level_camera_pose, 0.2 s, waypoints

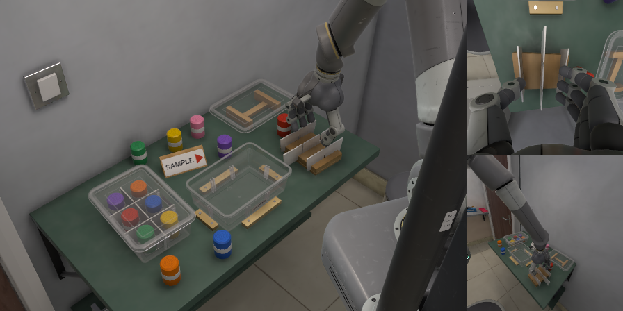R 192 837 1034, -9 99 10, -62 -13 77, 62, tips 0 -51 176, 30 35 178, 0 34 178, -30 34 178. Base. Camera 930, -1 67 74, 100 2 0
R548709509491599510438487577062t500500500i500500500m500500500r500500500 B500500500

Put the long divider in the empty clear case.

R548709509492599511438486578040t500512500i500488500m500488500r500488500
